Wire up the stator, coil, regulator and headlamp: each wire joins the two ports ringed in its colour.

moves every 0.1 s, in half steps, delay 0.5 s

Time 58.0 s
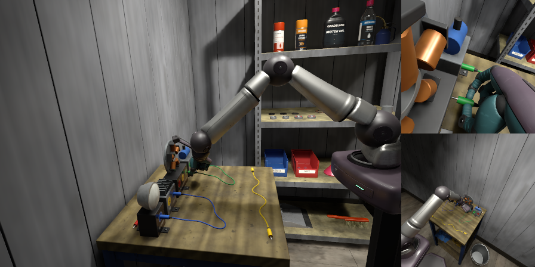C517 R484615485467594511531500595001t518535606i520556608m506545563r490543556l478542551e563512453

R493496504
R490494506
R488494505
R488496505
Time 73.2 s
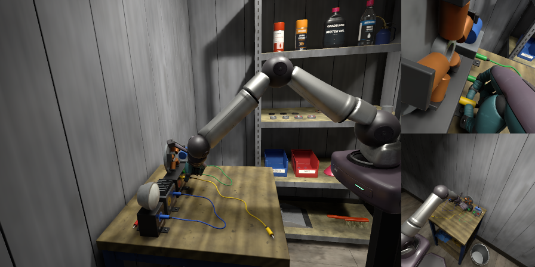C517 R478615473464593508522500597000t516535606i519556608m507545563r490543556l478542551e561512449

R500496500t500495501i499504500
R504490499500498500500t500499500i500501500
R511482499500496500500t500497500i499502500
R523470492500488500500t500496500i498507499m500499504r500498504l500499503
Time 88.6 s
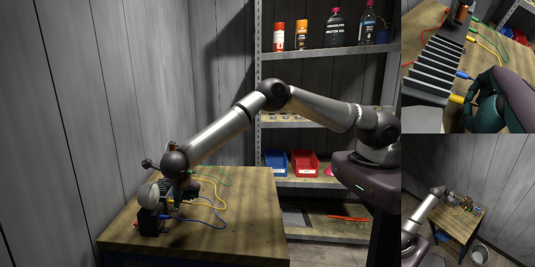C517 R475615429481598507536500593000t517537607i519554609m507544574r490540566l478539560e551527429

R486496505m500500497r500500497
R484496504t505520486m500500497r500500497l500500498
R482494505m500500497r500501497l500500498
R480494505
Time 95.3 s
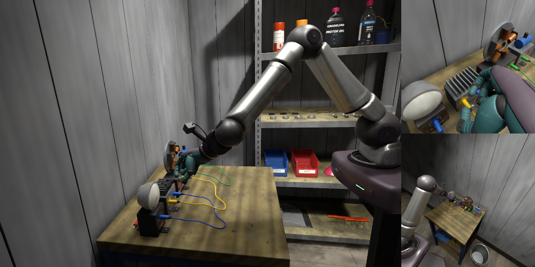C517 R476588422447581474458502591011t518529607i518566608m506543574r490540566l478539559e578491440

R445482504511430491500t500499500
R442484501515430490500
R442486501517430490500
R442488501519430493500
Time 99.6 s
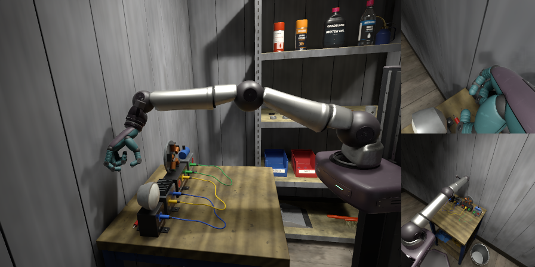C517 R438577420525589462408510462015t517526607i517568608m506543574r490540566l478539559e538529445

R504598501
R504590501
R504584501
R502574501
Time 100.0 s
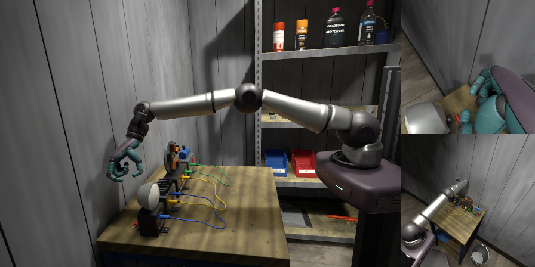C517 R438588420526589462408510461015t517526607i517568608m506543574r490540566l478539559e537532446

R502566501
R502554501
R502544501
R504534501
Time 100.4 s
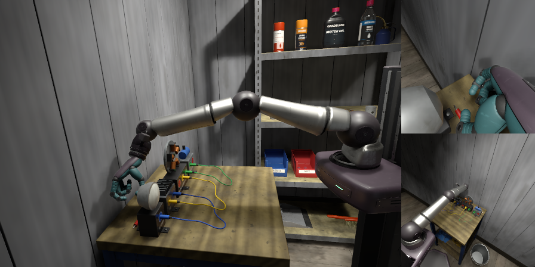C517 R438604420526589462409510461015t517526607i517568608m506543574r490540566l478539559e536538447

R502522501
hold
R502504501
hold
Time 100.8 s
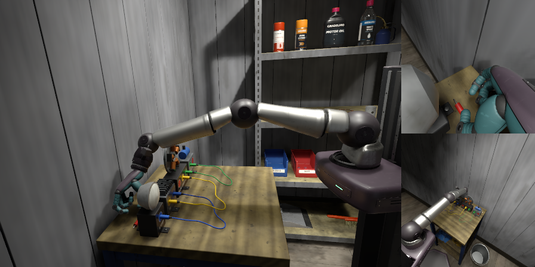C517 R438615420526589462409510461015t517526607i517568608m506543574r490540566l478539559e534544448

hold
R508506500
R511514499
R515520498
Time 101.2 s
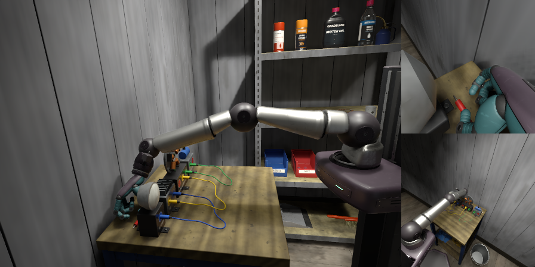C517 R438619420526589462409510461015t517526607i517568608m506543574r490540566l478539559e534547448

R513522497498502499500
R511520499
R507520498t500502500i500499500
R504518499t501505498i501495498m500500499l501500499
R504516499t501510496i502490496m500500497r500500497l501500497
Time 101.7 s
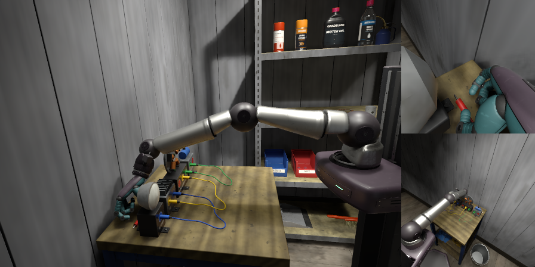C517 R438620420526589462409510461015t517526607i517568608m506543574r490540566l478539559e534547448

R502508501t502516493i503485493
R502504501t502518492i503483492m500500497r500500497l501500497
R502504501m500500497r500500497l501500498
Rt502516493i502485493m500500497l500500498
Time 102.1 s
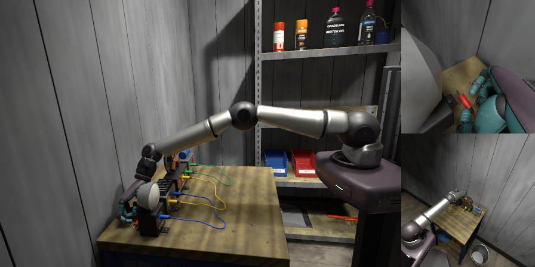C517 R440624420526589461408510462014t517527606i517568608m506543574r490540566l478539559e534547449

R504502499t502517491i503484492m500500497r500500497l500500498
Rt502517490i503483491m500500497r500500497l500500498
R504498499t502517489i503482489m500500497l500501498
R504492499
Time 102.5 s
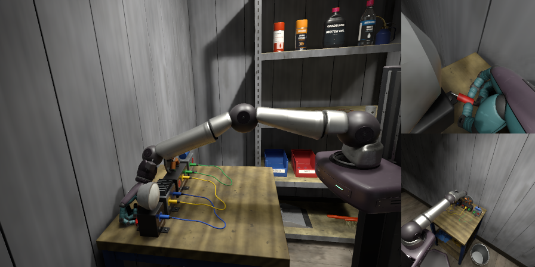C517 R440626420526588461408510462000t518536604i519559604m506543571r490540563l479539556e534548449

R502478501m500500497r499501498l500501499
R498460501
R493434502
R493422502m500501499r500502499l500501499
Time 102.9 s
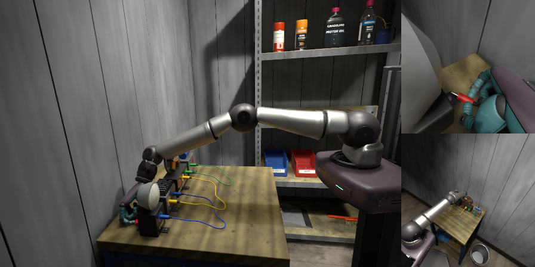C517 R440626420525589461408509462000t518538605i518559606m506544567r491540559l479539554e534548449

R496436501
hold
R502488501
hold
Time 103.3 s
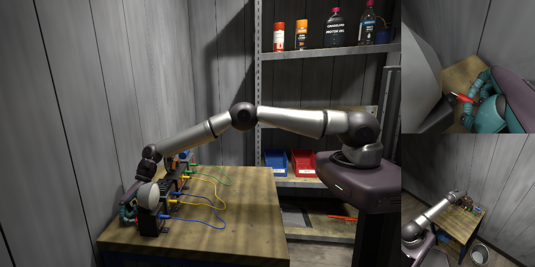C517 R440623420526588461408510462000t518538605i519559607m506544564r490540557l479540552e534546449

hold
hold
hold
R502454501
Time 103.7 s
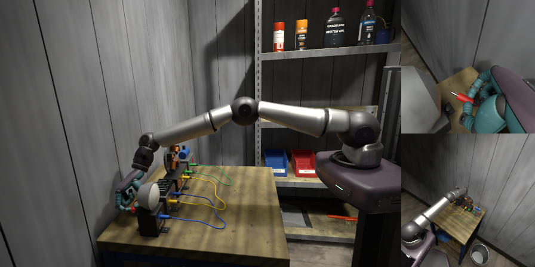C517 R438613420526589461408510462000t518538605i519559607m506544563r490542556l478541551e535542448

R500412500
R499374502
R503368503498504499500
R505376505494514498500
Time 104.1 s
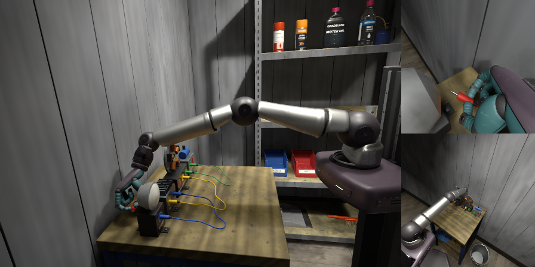C517 R438613420526588461408510462000t518538605i519559607m506544563r490542556l478541551e535542448

R508390510488524497500
R508412515480538497500
R511432520474550497500
R513444522469560498500
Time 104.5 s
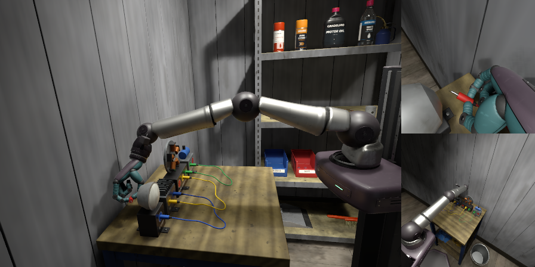C517 R438602420526589461408510462000t518538605i519559607m506544563r490542556l478541551e536537448

R515450523468564502500
R516452523468566504500
R516454523469566508500
R517456521468566510500
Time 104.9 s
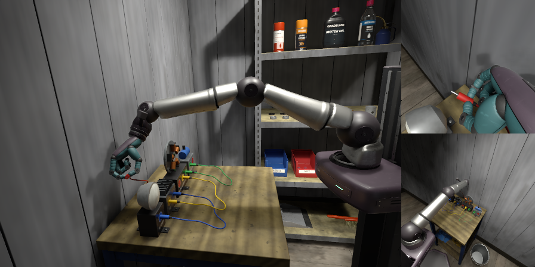C517 R438583421522586454404509472000t518538605i519559607m506544563r490542556l478541551e540525449

R516456519470564512500
R516456519471564515500
R516456519472564517500
R518458526476564518500
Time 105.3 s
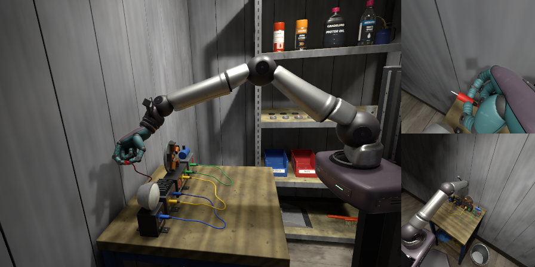C517 R439574424502576435400507506000t518538605i519559607m506544563r490542556l478541551e551509454

R519456536481564518500e544518597
R522452558488564515500e540514575
R521446574492562514500e534494534
R522444593497562510500t502516490i504482487r500501499e532474498
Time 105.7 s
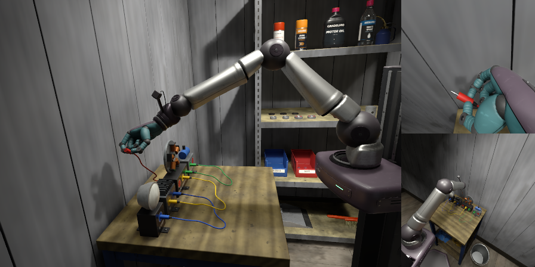C517 R440566427470562427409505541000t518538605i519559607m506545563r490542556l478541551e562498458

R520446607498562506500
R519446619501562502500
R520448624502562501500
R520446624502562501500
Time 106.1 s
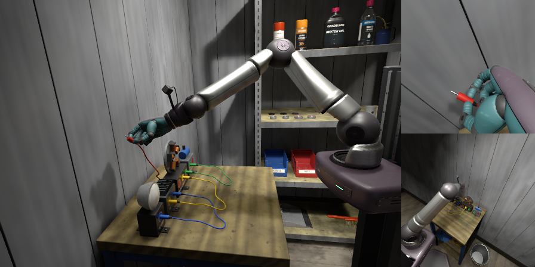C517 R442559433439549437430504571000t518538605i519559607m506545563r490542556l478541551e570498471

R520446624502562501500
R519446621502562501500e491500487
R517446621502562501500
R515446620502560501500
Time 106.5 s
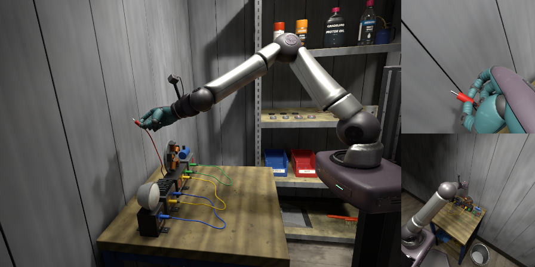C517 R444550451419545462459502591000t518538605i518559607m506545563r490543556l478541551e576493470

R514444616502556501500
R514434601501550502500
R514424587501542502500
R512410563503528505500
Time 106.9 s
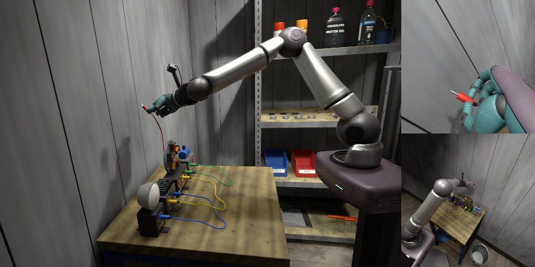C517 R447541473411545493493501600000t518538605i518559607m506545563r490543556l478541551e577490466

R510398546504518507500
R509390534504512507500
R509386529504508509500
R507386527504506509500
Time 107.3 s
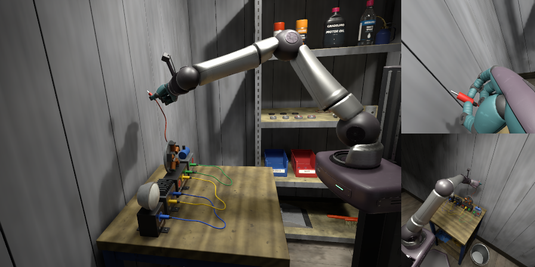C517 R449532494414545523526500597000t518538605i518559607m506545563r490543556l478541551e573492465

R507386527504506509500
R508384525506506510500
R508386525506506510500
R508396523
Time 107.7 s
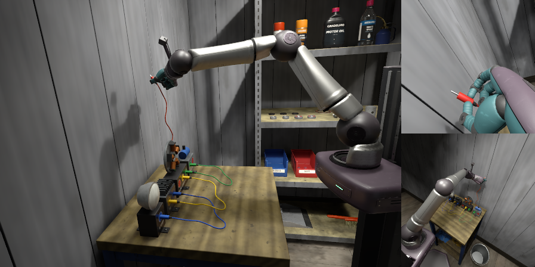C517 R450516503416542535539500592000t518538605i518559607m506545563r490543556l478541551e572493463

R509408521504504507500
R506430516
R505450512503502505500
R505472505
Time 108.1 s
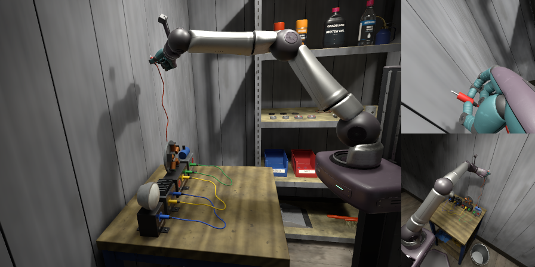C517 R451497508416537539542500591000t518538605i518559607m506545563r490543556l478541551e571492462

hold
hold
hold
hold
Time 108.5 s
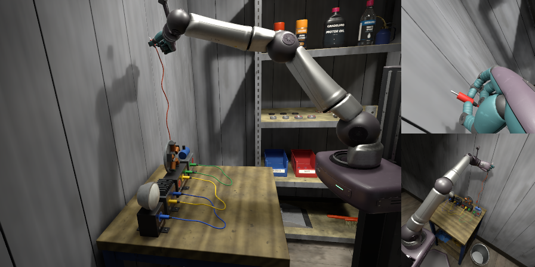C517 R452481512415533542544500590000t518538605i518559607m506545563r490543556l478541551e568494460

hold
hold
hold
hold
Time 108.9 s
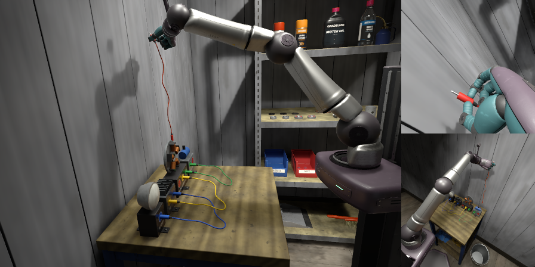C517 R452477513415532542544500590000t518538605i518559607m506545563r490543556l478541551e567494459

hold
hold
hold
hold
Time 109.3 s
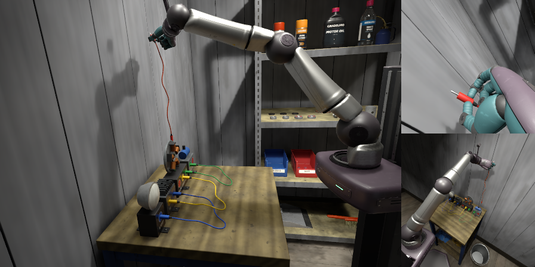C517 R452477513415532542545500590000t518538605i518559607m506545563r490543556l478541551e567494459

hold
hold
Rt501515490i504482486
hold
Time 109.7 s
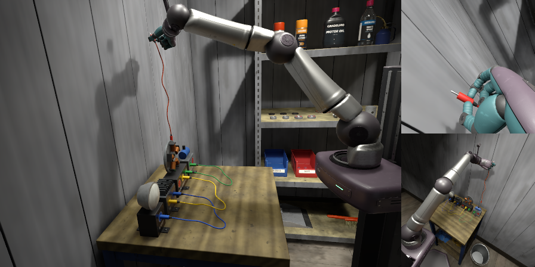C517 R452477513415532542545500590000t518538605i518559607m506545563r490543556l478541551e567494459

hold
hold
hold
hold
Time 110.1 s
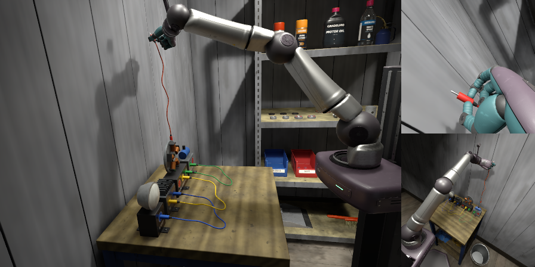C517 R452477513415532542544500590000t518538605i518559607m506545563r490543556l478541551e567494459

hold
hold
hold
hold
